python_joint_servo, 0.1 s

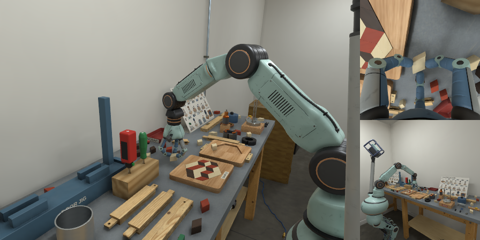R joints 4 34 82 0 55 -1, 552 -44 43, -1 -1 -100, 100 -6 -1, 27, tips 0 -24 132, 18 10 132, -17 10 132. Torso joints 233. Base. Camera -35 677 487, 59 -76 -29, -79 -62 2
arm.servo_j([0.074, 0.589, 1.428, 0.003, 0.962, -0.013])
arm.gripper.move(0.027)
arm.move_thumb(0.000, -0.024, 0.132)
arm.move_index(0.018, 0.010, 0.132)
arm.move_middle(-0.017, 0.010, 0.132)
torso.move(0.233)
base.move(0.000, 0.000, 0.000)

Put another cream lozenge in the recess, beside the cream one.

arm.servo_j([0.116, 0.556, 1.429, 0.016, 0.994, -0.083])
arm.gripper.move(0.023)
arm.move_thumb(0.000, -0.022, 0.131)
arm.move_index(0.017, 0.009, 0.131)
arm.move_middle(-0.016, 0.008, 0.131)
